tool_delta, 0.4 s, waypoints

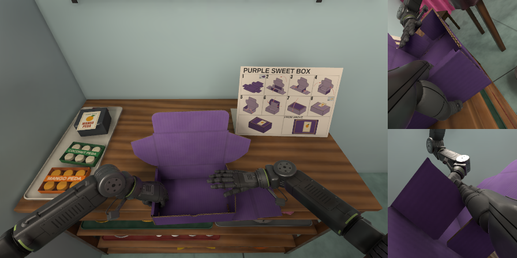R 110 607 281, -60 80 -6, -80 -60 -3, 25, tips 47 87 62, 22 121 82, 3 129 85, -15 122 82, -34 104 71. L -123 614 242, 1 100 3, -99 1 -12, 5, tips 13 -32 103, 18 -48 105, 4 -50 104, -11 -52 102, -24 -55 91. Base. Camera 1472, 0 72 70, 100 0 0

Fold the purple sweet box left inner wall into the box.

R498500501500500500501t501500500i500500500m500499501r500499500l500498501 L501502513499503500495t501489496i499506498m500503499r500501499l501499500 B500500500
